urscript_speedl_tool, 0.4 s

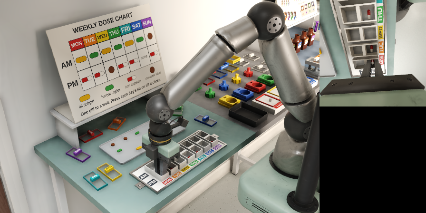R -3 742 866, 0 100 0, 70 0 -71, 10. Base. Camera 1616, 0 51 86, 100 1 0

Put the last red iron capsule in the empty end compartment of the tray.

speedl(in_tool([0.000, -0.001, 0.000, 0.00, 0.00, 0.00]), a=5)
rq_move(239)
set_base([0.000, 0.000, 0.000])
